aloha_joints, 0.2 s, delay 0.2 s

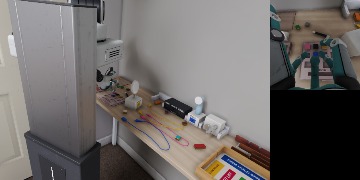R joints -38 75 111 54 -53 155, 510 153 76, 71 -26 -66, -70 -31 -64, 93, tips 0 -124 124, 35 -12 147, 11 15 147, 12 -17 93, -29 -10 147. Torso joints 930. Base. Camera -512 -482 625, 83 38 -42, 45 -89 9
[-0.671, 1.316, 1.935, 0.943, -0.917, 2.701, 0.59, 0.000, -0.124, 0.124, 0.035, -0.012, 0.147, 0.011, 0.015, 0.147, 0.012, -0.017, 0.093, -0.029, -0.010, 0.147, 0.930, 0.000, 0.000, 0.000]

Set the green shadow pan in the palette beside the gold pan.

[-0.672, 1.317, 1.933, 0.945, -0.916, 2.699, 0.59, 0.000, -0.123, 0.124, 0.034, -0.011, 0.147, 0.012, 0.015, 0.147, 0.012, -0.017, 0.094, -0.029, -0.010, 0.147, 0.929, 0.003, 0.006, 0.000]
